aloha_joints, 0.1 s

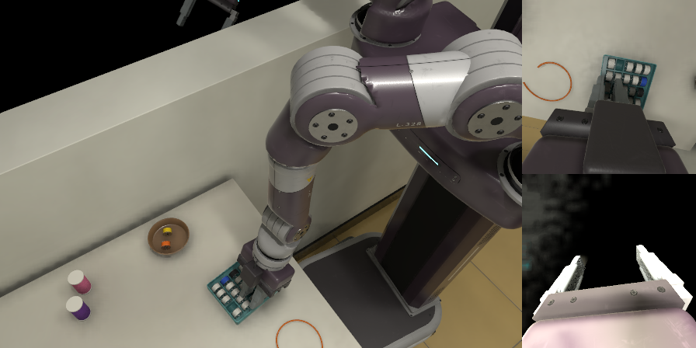R joints 76 56 10 93 64 49 1, 306 -543 213, 64 23 -73, 62 -71 32, 94. L joints -28 71 14 95 43 -20 -1, 440 53 38, 33 9 -94, 26 -97 0, 19. Torso joints 867. Camera 563 338 856, -26 -54 -80, -90 43 1
[-0.480, 1.245, 0.250, 1.650, 0.757, -0.350, -0.014, 0.20, 1.327, 0.973, 0.174, 1.617, 1.111, 0.859, 0.020, 1.00, 0.867]

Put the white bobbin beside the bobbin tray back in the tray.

[-0.480, 1.235, 0.250, 1.658, 0.757, -0.349, -0.016, 0.20, 1.327, 0.973, 0.174, 1.617, 1.111, 0.858, 0.020, 1.00, 0.867]
